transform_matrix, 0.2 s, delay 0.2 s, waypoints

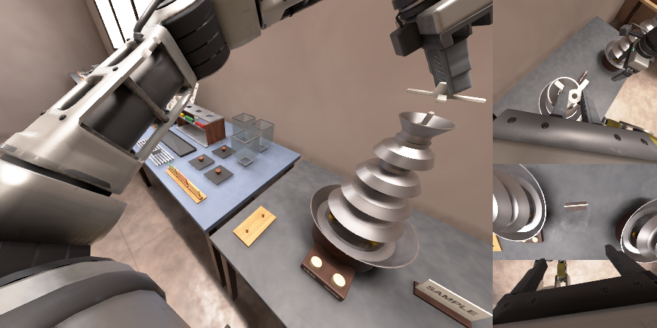R 387 -309 362, 0 0 -100, 0 -100 0, 110. L 520 -81 519, 17 -62 -77, -96 -27 1, 22. Base. Head 31 38. Camera 114 45 574, 67 41 -61, 52 -85 0
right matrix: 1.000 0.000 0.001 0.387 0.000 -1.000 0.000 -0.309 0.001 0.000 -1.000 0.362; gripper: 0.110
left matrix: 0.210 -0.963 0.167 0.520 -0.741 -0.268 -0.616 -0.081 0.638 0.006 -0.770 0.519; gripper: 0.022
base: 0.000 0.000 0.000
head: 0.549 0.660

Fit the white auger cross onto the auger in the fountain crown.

right matrix: 1.000 0.000 0.000 0.387 0.000 -1.000 0.001 -0.309 0.000 -0.001 -1.000 0.362
left matrix: 0.223 -0.957 0.184 0.541 -0.739 -0.289 -0.609 -0.090 0.636 0.000 -0.771 0.501; gripper: 0.000
